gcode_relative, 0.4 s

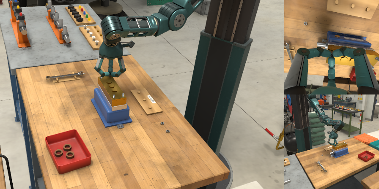R 499 -233 121, 0 1 -100, 80 60 0, 8, tips 0 -12 136, 11 6 136, -11 6 136. Base. Camera 1417 469 807, -72 -43 -55, -56 82 9

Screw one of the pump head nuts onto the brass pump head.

G91 G1 X-0.5 Y-0.1 Z0.8 A-0.1 B0.0 C21.2 S14.2
M100 (thumb) 0.0 -6.2 2.0
M100 (index) 6.1 4.1 3.0
M100 (middle) -7.1 5.1 2.9
